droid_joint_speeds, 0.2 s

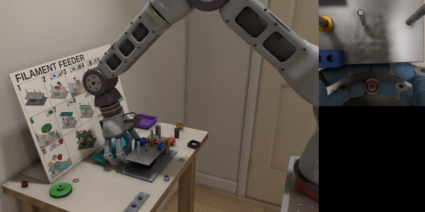R joints -10 44 92 3 62 -82, 819 103 8, -31 0 -95, 1 100 0, 0, tips 18 -8 131, 18 5 132, -18 17 130, -18 -16 130. Torso joints 383. Base. Camera 396 762 495, 41 -83 -37, -90 -44 -1

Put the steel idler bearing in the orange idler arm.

[0.00, 0.00, 0.00, 0.00, 0.00, 0.00, 1.00, 0.000, 0.000, 0.000, 0.000, 0.010, 0.006, 0.000, 0.008, 0.008, 0.000, -0.008, 0.008, 0.000, 0.000, 0.000, 0.00]
